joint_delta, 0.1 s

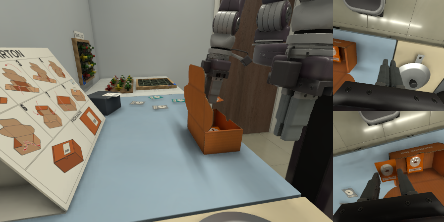R joints -32 17 51 87 -18 18 51, 395 -4 102, 16 -1 -99, 5 100 -1, 44. L joints 19 34 8 124 7 10 -27, 380 296 121, 7 0 -100, 2 100 1, 6. Torso joints 711. Base. Camera 629 530 258, -16 -93 -34, -99 17 -2

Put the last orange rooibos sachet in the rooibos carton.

R445587431413570577475498 L500499500500503500496502 B500500500
